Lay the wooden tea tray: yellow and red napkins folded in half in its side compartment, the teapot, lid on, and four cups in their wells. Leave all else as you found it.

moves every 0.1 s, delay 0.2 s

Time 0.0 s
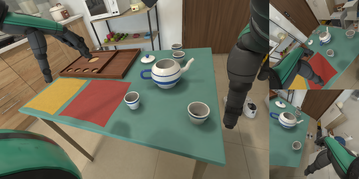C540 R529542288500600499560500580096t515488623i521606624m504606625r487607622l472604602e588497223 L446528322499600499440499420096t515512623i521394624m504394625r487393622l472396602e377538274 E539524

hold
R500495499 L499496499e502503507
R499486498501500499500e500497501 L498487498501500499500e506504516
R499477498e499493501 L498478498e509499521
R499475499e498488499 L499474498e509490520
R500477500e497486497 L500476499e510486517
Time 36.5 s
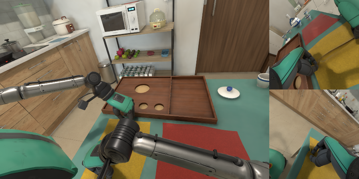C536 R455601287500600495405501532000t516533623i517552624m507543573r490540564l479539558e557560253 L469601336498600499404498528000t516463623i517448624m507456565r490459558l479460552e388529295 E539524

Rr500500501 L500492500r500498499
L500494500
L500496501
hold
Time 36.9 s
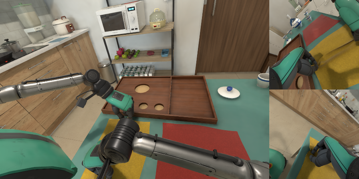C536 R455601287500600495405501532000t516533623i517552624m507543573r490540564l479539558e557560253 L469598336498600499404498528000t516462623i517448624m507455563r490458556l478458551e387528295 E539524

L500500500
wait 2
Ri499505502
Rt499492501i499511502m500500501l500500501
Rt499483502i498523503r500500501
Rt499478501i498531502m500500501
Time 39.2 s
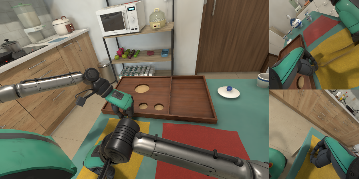C536 R456602287501600495405502533000t516533621i518548619m507544568r490540561l479540555e557560253 L469597336498600499404498528000t516462623i517448624m507455563r490457556l478458551e387528294 E539524

Rt500497501m500501498l500501499
Ri499504502
Rm500500502r500501501l500501501
Rt500496502i499505503r500500502l500500501
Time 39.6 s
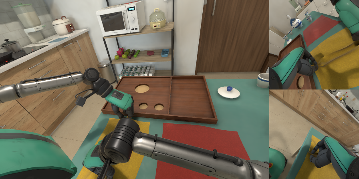C536 R455602287500600495405502532001t516532622i517553622m507544564r490541558l479540552e557560253 L469597336498600499404498528000t516462623i517448624m507455563r490457556l478458551e387528294 E539524

R500502500t500495502i499507503l500500502
R500499500t499491502i498515503m500500502r500500502l501498503
R500496500t499486501i498522502m500498505r500500502l500499505
R500493499t499488501i498522502m499500507r500497504
R499491499i499517500r500498504
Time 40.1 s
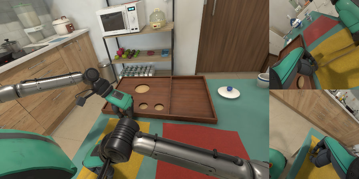C536 R456601287500600495405502532005t516529624i517555624m507544567r490541560l479540554e557560253 L469597336498600499404498528000t516462623i517448624m507455563r490457556l478458551e387528294 E539524

R499490500t500497500i500508500m500500502l500500502
R500491500i500501500m500500501
R501493500r500501501
R501496500r500501501
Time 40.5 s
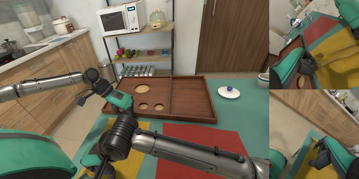C536 R455598287500600495405502532028t515518624i515579625m506543574r490539564l478539559e557559253 L469597336498600499404498528000t516462623i517448624m507455563r490457556l478458551e387528294 E539524

R500498500i500499500 L500500500
hold
hold
hold
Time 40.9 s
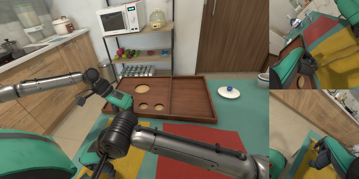C536 R456596287500600495405502532028t515517624i515577626m506543574r490540566l478539560e557558253 L469597336498600499404498528000t516462623i517448624m507455563r490457556l478458551e387528294 E539524

R506500499501500503500
R512500497502500506500
R516501496503500508500
R516503496503500508500
R510507497502500506500
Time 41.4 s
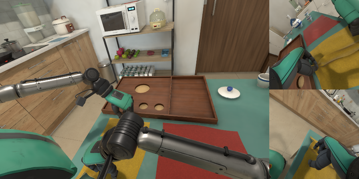C536 R458596286496600496405498532028t515517624i515577626m506543574r490540566l478539560e561560251 L469598336498600499404498528000t516462623i517448624m507455563r490457556l478458551e388528294 E539524

R504510498
R501511499
R502509500
R505506498
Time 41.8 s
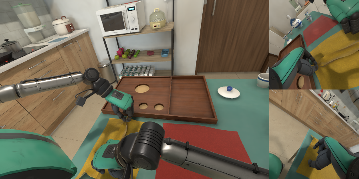C536 R462599285488599499406489532028t515517624i515577626m506543574r490540566l478539560e568564246 L469597336498600499404498528000t516462623i517448624m507455563r490457556l478458551e387528294 E539524

R509504497
R511503497t500497501
R511503497t500493501
R511502496t500491502
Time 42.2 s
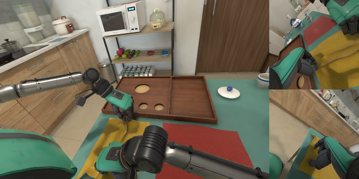C536 R463601285488599500406489532023t515523623i515577626m506543574r490540566l478539560e569565245 L469598336498600499404498528000t516462623i517448624m507455563r490457556l478458551e387528294 E539524

R511502496t500488502
R512503497t500487501
R512503497t499487501e511498494
R512503496t499486501
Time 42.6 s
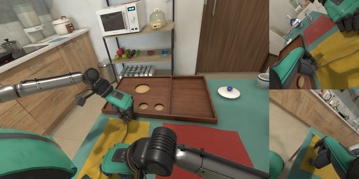C536 R467600284488599500406488532022t515523624i515577626m506543574r490540566l478539560e573565243 L469598336498600499404498528000t516462623i517448624m507455563r490457556l478458551e388528294 E539524

R512503496t499486501
R512503497t499485501
R511503497t499485500
Rt498484500
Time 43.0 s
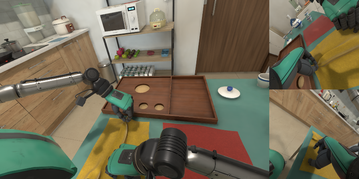C536 R471600282488599499406488532024t516521624i515577626m506543574r490540566l478539560e577564241 L469597336498600499404498528000t516462623i517448624m507455563r490457556l478458551e388528294 E539524

R504504499 Lt501485495
hold
hold
R503497500t499487500
R501492500 Lt501485494
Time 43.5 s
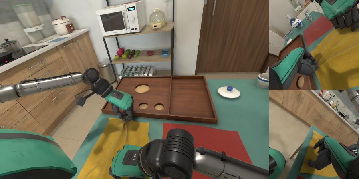C536 R474600282488599499406489532028t515517624i515577626m506543574r490540566l478539560e578564239 L469597336498600499404498528000t516462623i517448624m507455563r490457556l478458551e388528294 E539524

R490488503499500498500t500495500
R478488505498500496500t501508500
R470491508498500494500t501511500
R467495509498500493500
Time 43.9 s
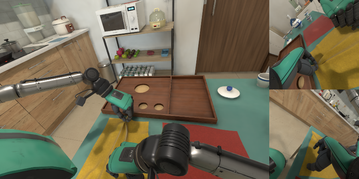C536 R471597282490599498406491532039t514506624i515577626m506543574r490540566l478539560e577563241 L469597336498600499404498528000t516462623i517447624m507455563r490457556l478458551e387528294 E539524

R471497507498500494500
R479497505499500495500t500502500
R490498503
hold
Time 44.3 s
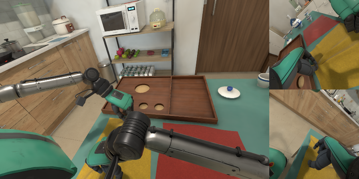C536 R460595285499600495405501532029t515516624i515577626m506543574r490540566l478539560e563558251 L469597336498600499404498528000t516462623i517448624m507455563r490457556l478458551e388528294 E539524

R500500500
hold
hold
R499505501
R499511502
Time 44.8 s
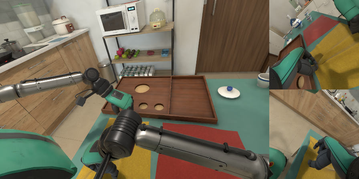C536 R458595286501600495405502532029t515517624i515577626m506543574r490540566l478539560e559557253 L469597336498600499404498528000t516462623i517448624m507455563r490457556l478458551e387528294 E539524

R499514502
R499513501
R499510501
R500508500
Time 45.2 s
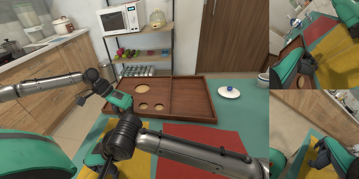C536 R457599287501600495405502532029t515517624i515577626m506543574r490540566l478539560e559559252 L469597336498600499404498528000t516462623i517448624m507455563r490457556l478458551e387528294 E539524

Re501499500
hold
hold
Rt500502500i500497500
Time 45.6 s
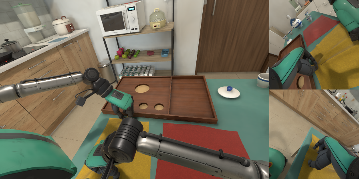C536 R457601287500600496405501532028t515517624i515577625m506543574r490540566l478539560e559560252 L469597336498600499404498528000t516462623i517448624m507455563r490457556l478458551e387528294 E539524

Rt500508500i500492500
Rt500512500i500488500
R501504500t500512500i500487500
R501504500499500499500t501501499i501495499
Rt501505499i502488498m500500499r500500499l501500499
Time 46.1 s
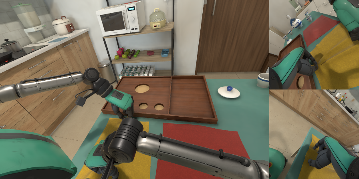C536 R457601287500600496405501532022t515522625i514575626m506543574r490540566l478539560e559559252 L469597336498600499404498528000t516462623i517448624m507455563r490457556l478458551e387528294 E539524

Rt501509498i503484497m500500497r500500497l501500497
hold
Rm500500497r500500497l501500497
Rt500503499i501491498m500500497r500500497l501500498
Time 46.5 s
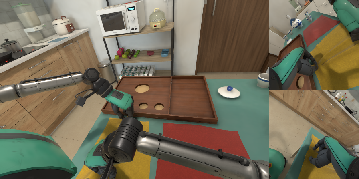C536 R457601287499600495405501532011t516530624i515570626m506543573r490540564l479539558e559560252 L469597336498600499404498528000t516462623i517448624m507455563r490457556l478458551e387528294 E539524

Rt500502499i500493498m500500497l500500498
Rt500502499m500500497r499500497l500500498
Rt500502500i500495499m500500497l500500498
R502502500m500500497r500501497l500501498
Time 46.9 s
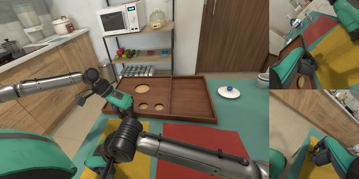C536 R457601287500600495405501532000t516537622i516560624m506543568r491540561l479539555e559560252 L469597336498600499404498528000t516462623i517448624m507455563r490457556l478458551e387528294 E539524

Rm500500497r500501498l500501498
Rt500502500i501496499m500501498l500501498
Rt500505499i501493498r500501499
Rt500506498i501491497m500501499l500501499
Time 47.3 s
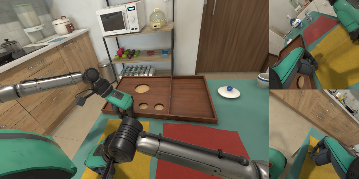C536 R457601287500600495405501532000t516539622i516558624m506543565r490540558l479540553e559560252 L469597336498600499404498528000t516462623i517448624m507455563r490457556l478458551e387528294 E539524

Rt500506498i501491497m500501499r500501499
Rr499501499
R502502500500501500500r499501499
Rr499502499
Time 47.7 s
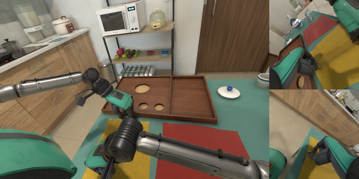C536 R457602287500600495405501532000t516541622i516556623m506545563r490542556l478541551e559560252 L469597336498600499404498528000t516462623i517448624m507455563r490457556l478458551e387528294 E539524

hold
Rr500501500
hold
Rt501509497i502488496
R501500500
R501498500t500510496i502487495
R501496500t501511496
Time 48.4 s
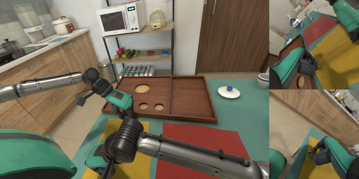C536 R457602287499600495406501533000t516541622i516556624m506545563r490543556l478542551e559560252 L469597336498600499404498528000t516462623i517448624m507455563r490457556l478458551e387528294 E539524

R501493499
R500491499
R500490500i503487495
R500490500
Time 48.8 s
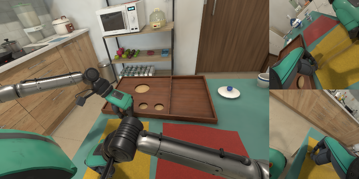C536 R457600287500600495406501533000t516541622i516555624m506545563r490543556l478542551e559559252 L469597336498600499404498528000t516462623i517448624m507455563r490457556l478458551e387528294 E539524

R500492500
R500494499t500512496i501486495
R500496500
R500498500t500513495i501486494
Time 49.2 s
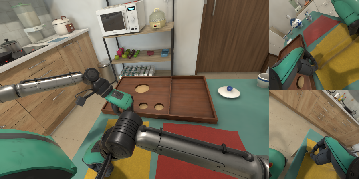C536 R457596287500600495406501533000t517541622i518555624m506545563r490543556l478542551e559558253 L469597336498600499404498528000t516462623i517448624m507455563r490457556l478458551e387528294 E539524

Rt500514495i502485494
hold
hold
hold
